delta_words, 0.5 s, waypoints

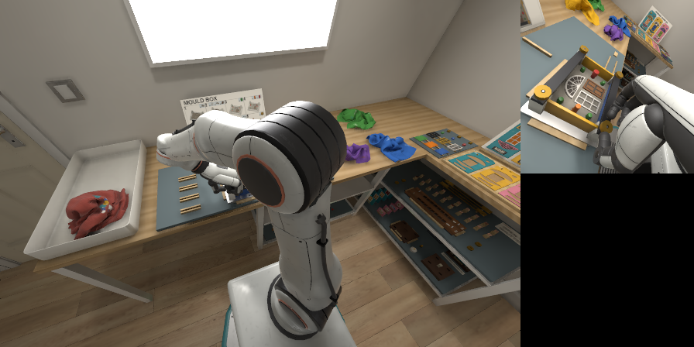R -118 587 449, 0 100 -1, 96 0 26, 16, tips 24 40 154, 24 93 156, 9 62 104, -14 57 91, -30 56 80. Base. Camera 669, 0 74 68, 100 0 0

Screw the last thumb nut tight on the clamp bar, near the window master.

R right 2 up 1 away 2 ccw 62 close 1t500500500i500499500m500500502r499500503l501500503 B500500500
